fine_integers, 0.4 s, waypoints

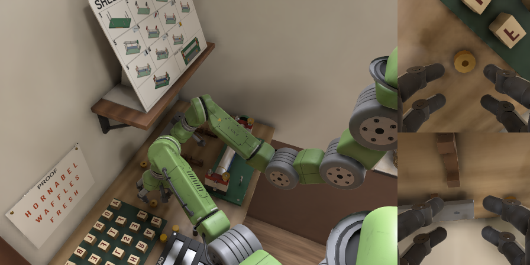R 644 -205 901, 50 6 -86, -5 100 4, 39, tips 18 -27 147, 18 28 147, -18 27 147, -18 -27 147. L 582 -9 867, 24 3 -97, 67 72 18, 39, tips 19 28 147, 18 -28 147, -18 -27 146, -18 27 146. Base. Camera 211 371 1678, 34 -62 -71, -87 -49 2
64356,-20524,90087,-464,26125,681,3899,1805,-2739,14681,1842,2760,14659,-1843,2740,14661,-1842,-2728,14667,58207,-885,86667,10890,27158,1661,3921,1881,2754,14694,1842,-2767,14703,-1842,-2739,14644,-1842,2732,14649,0,0,0

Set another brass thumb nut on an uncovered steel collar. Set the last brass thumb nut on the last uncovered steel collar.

71996,-11132,87195,-3646,26138,404,3878,1804,-2746,14679,1842,2734,14652,-1842,2749,14656,-1842,-2739,14663,58239,-972,86631,11003,27098,1660,3932,1882,2761,14692,1842,-2777,14697,-1842,-2750,14638,-1842,2742,14643,16,-1,1
